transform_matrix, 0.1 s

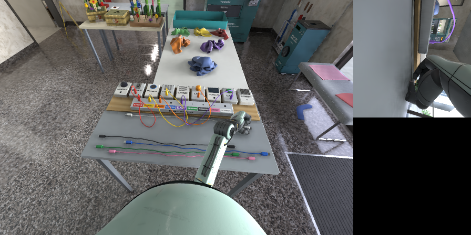R 623 -330 7, 4 -82 -57, 100 1 5, 4, tips 22 40 129, 24 72 131, 7 53 90, -14 48 80. Base. Camera 106 8 678, 63 7 -77, 11 -99 0
matrix: 0.041 0.998 0.036 0.623 0.575 0.006 -0.818 -0.330 -0.817 0.055 -0.574 0.007; gripper: 0.004; thumb: 0.022 0.040 0.129; index: 0.024 0.072 0.131; middle: 0.007 0.053 0.090; ring: -0.014 0.048 0.080
base: 0.000 0.000 0.000

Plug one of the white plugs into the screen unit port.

matrix: 0.042 0.998 0.036 0.624 0.575 0.006 -0.818 -0.330 -0.817 0.055 -0.574 0.006; gripper: 0.001; thumb: 0.023 0.040 0.129; index: 0.024 0.067 0.131; ring: -0.014 0.049 0.079
